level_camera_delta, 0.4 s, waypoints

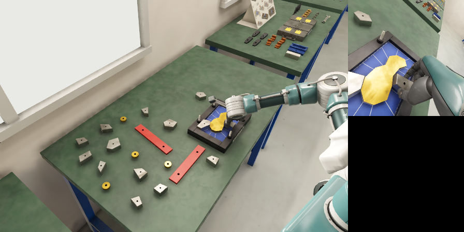R 278 801 799, -5 100 5, 50 -2 87, 13, tips 16 28 124, 15 68 125, 7 45 63, -10 43 56, -22 42 51. Base. Camera 1696, 2 69 72, 100 -2 0

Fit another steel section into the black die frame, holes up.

R499506499500500500487t500502500i501498500m500500501r500499500l500500500 B500500500
